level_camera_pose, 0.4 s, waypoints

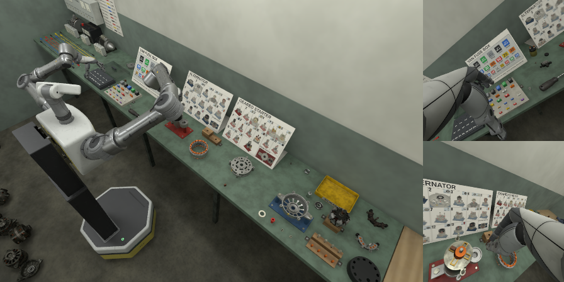R -199 956 1152, 4 99 17, 100 -4 4, 0, tips 17 41 135, 17 61 136, 7 48 72, -11 45 64. L -787 949 1428, 0 100 0, -67 0 -75, 104, tips 9 10 133, 25 -112 135, 6 -113 135, -11 -113 131. Base. Camera 1254, 1 76 66, 100 -2 0
R450739538504599517600496504000t500500500i500500500m500500500r500500500 L303737607500600500433500425104t500500500i500500500m500500500r500500500 B500500500

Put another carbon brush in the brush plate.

R451739538503599517600496504000t500508498i501493498 L304737607500600500433500425104 B504545500
